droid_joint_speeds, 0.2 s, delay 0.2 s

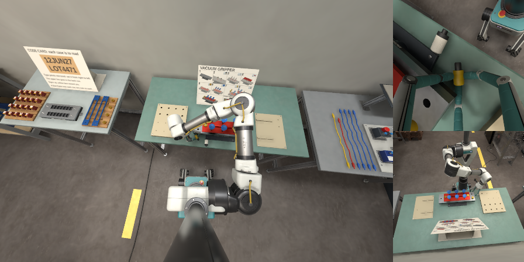R joints 113 4 -114 118 102 -86 20, 422 7 17, 3 -41 -91, 7 91 -40, 20, tips 0 -17 199, 15 8 199, -13 7 199. Torso joints 295. Base. Camera 104 -2 954, 36 1 -93, 1 -100 0

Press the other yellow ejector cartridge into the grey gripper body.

[0.01, -0.04, 0.06, 0.09, 0.04, 0.00, 0.13, 0.98, 0.000, 0.007, -0.003, 0.000, 0.000, 0.000, 0.000, 0.000, 0.000, 0.000, 0.000, 0.000, 0.00]
